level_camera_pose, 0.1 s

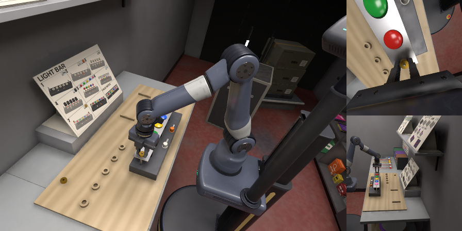R -19 654 524, 0 100 0, 92 0 -39, 24. Base. Camera 795, 11 63 77, 99 -17 0
R495664381500600500592500461024 B500500500

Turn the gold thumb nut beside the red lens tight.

R495664381500600500584500446000
